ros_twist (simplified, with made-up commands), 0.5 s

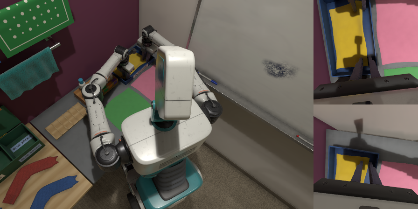R 682 -229 773, 11 -2 -99, -91 -41 -9, 22. L 601 -48 772, 15 -12 -98, -90 -43 -8, 22. Base. Camera -209 239 1799, 44 -30 -85, -46 -89 8

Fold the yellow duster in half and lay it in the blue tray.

right_twist: {linear: {x: 0.001, y: -0.001, z: -0.011}, angular: {x: 0.00, y: 0.00, z: 0.00}}
right_gripper: {position: 0.022}
left_twist: {linear: {x: 0.000, y: 0.000, z: -0.009}, angular: {x: 0.00, y: 0.00, z: 0.00}}
left_gripper: {position: 0.022}
cmd_vel: {linear: {x: 0.000, y: 0.000}, angular: {z: 0.000}}
